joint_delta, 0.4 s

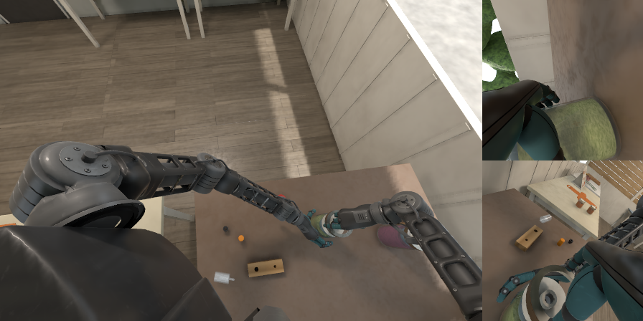R joints 84 24 -123 66 -44 74 54, 490 -155 219, 0 0 -100, -86 51 0, 63, tips 15 -7 124, 15 96 126, 7 45 63, -10 43 56. L joints 31 5 -83 52 2 10 -38, 479 -155 66, 79 -37 -49, 42 91 0, 96, tips 15 21 118, 21 -115 119, 4 -115 120, -12 -116 116. Torso joints 583. Base. Head 52 69. Camera 195 44 921, 22 28 -93, 78 -62 0

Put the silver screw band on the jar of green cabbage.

R500500500500500500500485t500531503i501471501m500500500r500500500 L509483494467502513508500t500500500i500500500m500500500r500500500 B500500500
